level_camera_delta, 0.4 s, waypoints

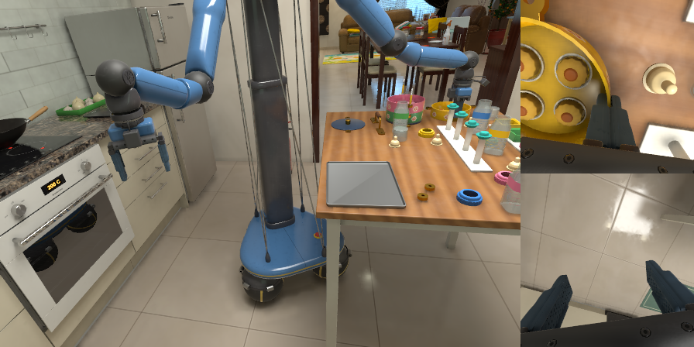R -320 319 654, 0 100 0, 96 0 29, 94. L 811 488 1268, 0 100 0, -22 0 -98, 4. Base. Camera 519, -5 48 88, 99 10 0

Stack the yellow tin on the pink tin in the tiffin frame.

R500500500 L501357500501500493496 B500500500
